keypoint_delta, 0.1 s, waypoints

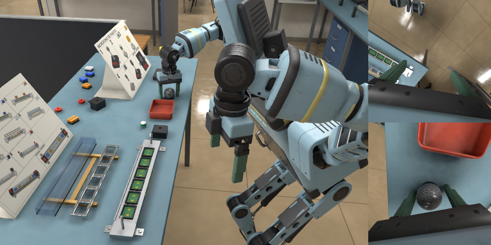R -62 731 1364, -1 100 0, -94 -1 -33, 72. L 94 430 523, 0 100 0, 28 0 -96, 110. Base. Camera 1604, 1 55 84, 100 -1 0

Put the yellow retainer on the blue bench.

R500453503504501500496500497 L500500500 B500500500
